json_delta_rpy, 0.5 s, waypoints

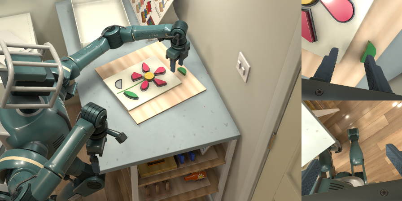R 311 -164 1114, 0 0 -100, 0 -100 0, 110. L 526 447 934, -1 -1 -100, 56 83 -1, 45. Base. Camera 564 -924 2321, -7 64 -77, 99 11 0

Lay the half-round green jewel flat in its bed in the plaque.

{"right": {"position": {"x": 0.3, "y": -0.2, "z": -0.3}, "rotation": {"roll": 0.0, "pitch": 0.1, "yaw": 0.0}}, "left": {"position": {"x": 31.1, "y": 29.7, "z": -9.1}, "rotation": {"roll": 0.7, "pitch": -0.3, "yaw": -6.5}}, "base": {"forward": -0.1, "left": 0.0, "turn_left": 0.0}}
